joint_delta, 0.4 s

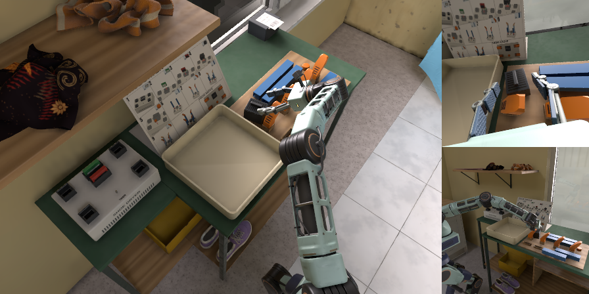R joints 39 72 -53 58 104 86 69, 560 -515 112, 76 21 -62, 26 -96 0, 85. Torso joints 313. Base. Camera 148 240 1095, 35 -41 -84, -76 -65 0

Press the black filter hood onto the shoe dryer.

R497514511493505483497500 B500500500
